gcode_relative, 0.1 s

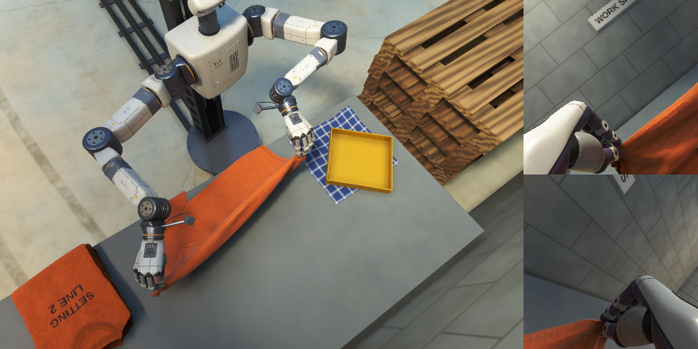R 614 -698 1026, 43 -43 -79, 57 -55 61, 0, tips 14 36 126, 21 49 125, 4 50 127, -13 47 122, -28 49 109. L 604 -87 1026, 55 -20 -81, -76 29 -58, 0, tips 14 -39 125, 21 -51 126, 4 -49 126, -13 -47 122, -27 -49 109. Base. Camera 866 -556 2006, -28 30 -91, 70 71 2

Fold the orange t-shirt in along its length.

T1 G91 G1 X7.9 Y0.7 Z-5.6
T2 G91 G1 X7.0 Y0.9 Z-5.7 A0.1 B0.1 C0.5 S0.0
